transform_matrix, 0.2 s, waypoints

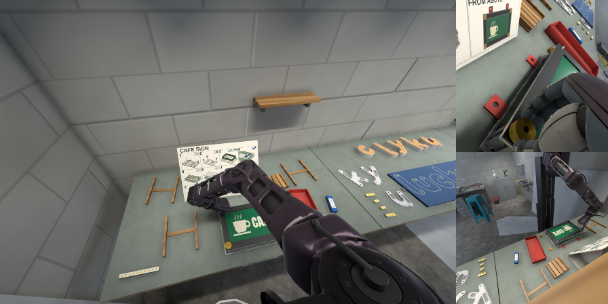R 473 -189 898, 0 0 -100, -24 -97 0, 19, tips 12 25 105, 20 57 105, 4 55 106, -8 33 52, -17 32 47. Base. Head -28 42. Camera 125 -41 1607, 66 -35 -67, -47 -89 0
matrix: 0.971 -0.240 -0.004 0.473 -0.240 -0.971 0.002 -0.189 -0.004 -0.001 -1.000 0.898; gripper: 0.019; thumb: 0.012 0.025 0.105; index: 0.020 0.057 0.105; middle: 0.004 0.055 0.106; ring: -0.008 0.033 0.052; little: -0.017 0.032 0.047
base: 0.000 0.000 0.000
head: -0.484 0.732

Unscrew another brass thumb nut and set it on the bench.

matrix: 0.999 0.048 0.000 0.474 0.048 -0.999 0.000 -0.190 0.000 0.000 -1.000 0.898; gripper: 0.004; thumb: 0.014 0.037 0.101; index: 0.019 0.052 0.104; middle: 0.005 0.048 0.103; ring: -0.008 0.033 0.050; little: -0.017 0.032 0.045
